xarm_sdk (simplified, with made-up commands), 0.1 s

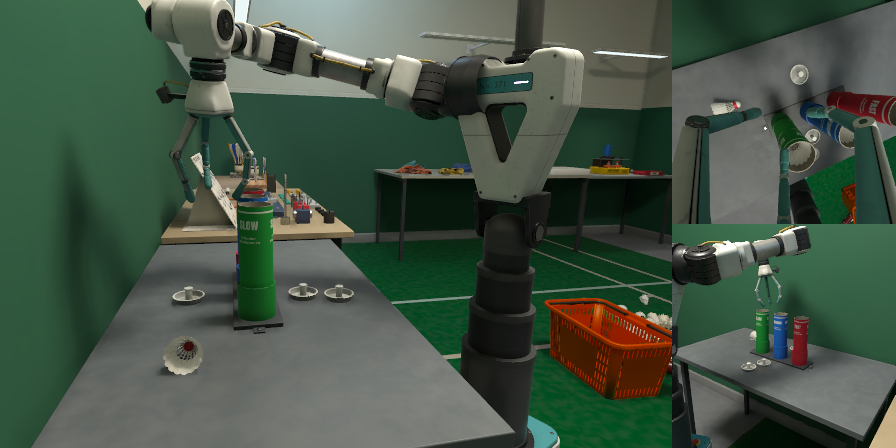R 558 -297 269, -7 -19 -98, -95 -27 12, 78, tips 0 -45 199, 39 23 199, -39 23 199. Base. Camera 876 490 374, -61 -77 -20, -79 62 2
arm.set_servo_cartesian([558.3, -297.0, 268.7, 172.7, -9.4, -72.9])
arm.set_gripper_position(377)
arm.move_thumb(0.0, -45.5, 199.0)
arm.move_index(38.9, 22.8, 199.3)
arm.move_middle(-38.8, 22.8, 199.2)
base.move(0.0, 0.0, 0.0)

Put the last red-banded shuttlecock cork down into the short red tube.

arm.set_servo_cartesian([598.9, -250.1, 224.8, 171.7, -12.0, -76.2])
arm.set_gripper_position(378)
arm.move_thumb(0.0, -45.7, 199.0)
arm.move_index(39.2, 23.0, 199.3)
arm.move_middle(-38.6, 22.7, 199.2)
base.move(0.0, -0.2, 0.0)
